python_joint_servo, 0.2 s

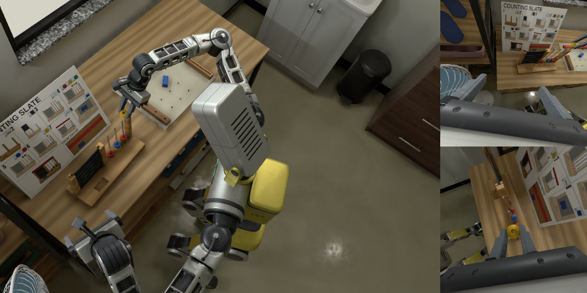R joints 116 51 -105 102 -66 66 -16, 476 -146 1044, 19 41 -89, 90 -43 0, 25. L joints 79 74 -30 113 -75 97 7, 397 302 1186, 52 -37 -77, -58 -81 0, 110. Torso joints 378. Base. Camera 177 506 2232, -5 -47 -88, -95 -25 18
right.servo_j([2.020, 0.884, -1.833, 1.788, -1.148, 1.145, -0.280])
right.gripper.move(0.025)
left.servo_j([1.387, 1.298, -0.519, 1.971, -1.315, 1.694, 0.127])
left.gripper.move(0.110)
torso.move(0.378)
base.move(0.000, 0.000, 0.000)

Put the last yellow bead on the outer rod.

right.servo_j([1.995, 0.846, -1.837, 1.775, -1.168, 1.116, -0.265])
right.gripper.move(0.022)
left.servo_j([1.387, 1.298, -0.518, 1.971, -1.314, 1.693, 0.127])
